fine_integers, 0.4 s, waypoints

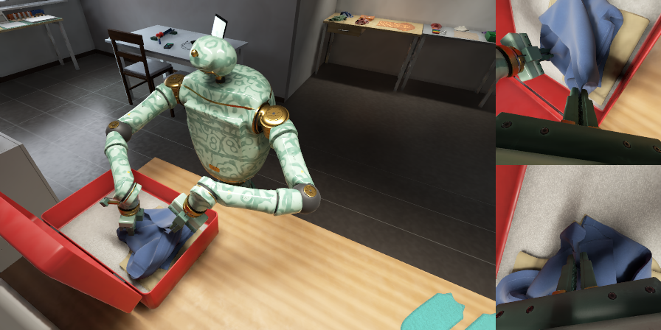R 565 -67 52, 12 -13 -98, -77 -64 0, 8. L 520 138 182, 27 -49 -83, -2 86 -51, 3. Base. Camera 838 604 895, -65 -40 -65, -55 84 3
56463,-6732,5245,27705,-12985,2486,770,51987,13795,18182,-1333,27773,-7608,301,0,0,0

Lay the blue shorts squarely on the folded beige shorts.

56036,-6906,6708,27689,-12964,2476,477,51972,13792,18213,-1337,27770,-7619,60,0,-1,-1
